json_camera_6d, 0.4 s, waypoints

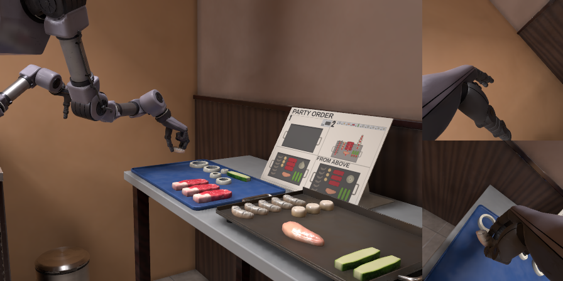R -140 31 1672, -1 98 18, 89 -7 46, 19, tips 14 28 124, 22 62 125, 5 62 126, -12 42 57, -28 39 52. L -596 -137 1768, -8 78 62, -18 60 -78, 96, tips 15 12 123, 26 -105 124, 5 -106 125, -16 -106 122, -40 -102 103. Base. Camera 1261, 0 -98 -17
{"right": {"position": [-0.140, 0.031, 1.672], "rotation": [-0.461, -0.159, 0.873, 0.887, -0.073, 0.456], "gripper": 0.019, "thumb": [0.014, 0.028, 0.124], "index": [0.022, 0.062, 0.125], "middle": [0.005, 0.062, 0.126], "ring": [-0.012, 0.042, 0.057], "little": [-0.028, 0.039, 0.052]}, "left": {"position": [-0.596, -0.137, 1.768], "rotation": [0.980, 0.174, -0.094, -0.181, 0.597, -0.781], "gripper": 0.096, "thumb": [0.015, 0.012, 0.123], "index": [0.026, -0.105, 0.124], "middle": [0.005, -0.106, 0.125], "ring": [-0.016, -0.106, 0.122], "little": [-0.040, -0.102, 0.103]}, "base": [0.000, 0.000, 0.000]}

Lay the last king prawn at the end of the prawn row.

{"right": {"position": [-0.139, 0.031, 1.672], "rotation": [-0.461, -0.159, 0.873, 0.887, -0.074, 0.455], "gripper": 0.004, "thumb": [0.015, 0.036, 0.123], "index": [0.022, 0.058, 0.124], "middle": [0.005, 0.059, 0.125], "ring": [-0.011, 0.041, 0.058], "little": [-0.027, 0.038, 0.054]}, "left": {"position": [-0.596, -0.137, 1.768], "rotation": [0.980, 0.173, -0.099, -0.183, 0.593, -0.784], "gripper": 0.096, "thumb": [0.015, 0.012, 0.123], "index": [0.026, -0.105, 0.124], "middle": [0.005, -0.106, 0.125], "ring": [-0.016, -0.106, 0.122], "little": [-0.040, -0.102, 0.103]}, "base": [0.016, -0.055, -0.117]}
